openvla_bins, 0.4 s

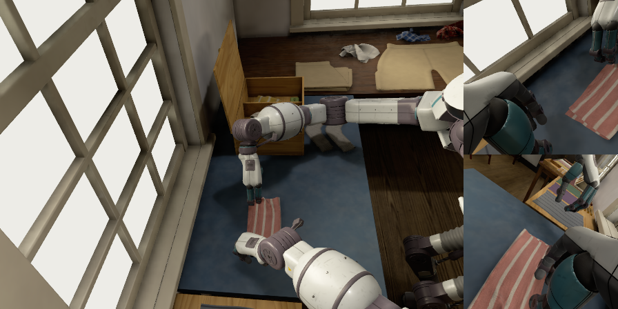R 93 152 1408, 13 73 67, -9 68 -73, 26, tips 21 35 153, 30 81 155, 5 81 154. L 79 322 1168, 19 62 76, 85 28 -44, 27, tips 21 -35 153, 30 -82 154, 6 -82 154. Base. Camera 1156, -11 -73 -67

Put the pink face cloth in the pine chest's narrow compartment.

132 134 119 128 128 128 57 128 128 128 128 128 128 128 128 128 139 130 117 130 132 131 57 128 128 128 128 128 128 128 128 128 128 128 128
